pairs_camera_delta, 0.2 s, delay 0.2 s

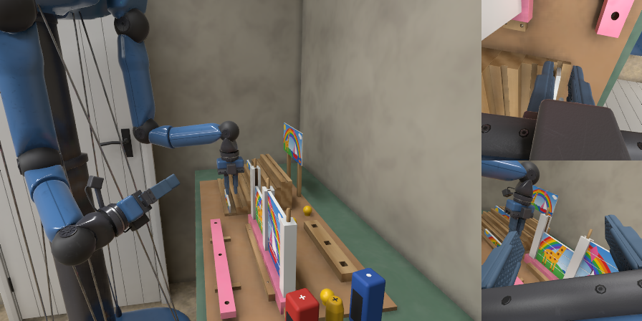R -187 65 740, 58 -43 69, 62 -31 -72, 94. L -35 111 1151, 3 96 29, -99 7 -12, 20. Base. Camera 581, -3 -96 -29

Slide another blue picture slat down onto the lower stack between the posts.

R: position x=+0 y=+0 z=+0 | L: position x=-21 y=+18 z=+107 rotation rx=+0.3 ry=+0.0 rz=-0.2 | base forward=+0 left=+0 turn_left=+0.0
